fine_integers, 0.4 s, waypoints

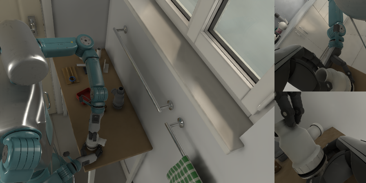R 338 -59 780, 36 88 -31, 93 -37 0, 51, tips 16 13 124, 21 79 125, 4 80 126. L 337 -52 898, 0 1 -100, 27 96 1, 31, tips 16 -23 124, 21 -69 125, 4 -70 125. Base. Camera 184 -605 1949, 34 56 -76, 93 -31 19
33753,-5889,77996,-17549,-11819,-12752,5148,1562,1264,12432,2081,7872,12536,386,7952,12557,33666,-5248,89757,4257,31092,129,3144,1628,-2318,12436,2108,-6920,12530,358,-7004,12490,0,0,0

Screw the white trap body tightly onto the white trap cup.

33765,-5871,77979,-17536,-11826,-12734,3651,1862,5264,11248,2022,5184,11905,422,6492,12218,33618,-5115,89754,16262,26879,55,1692,1515,-3839,12086,2078,-5916,12284,459,-6612,12395,4,0,0
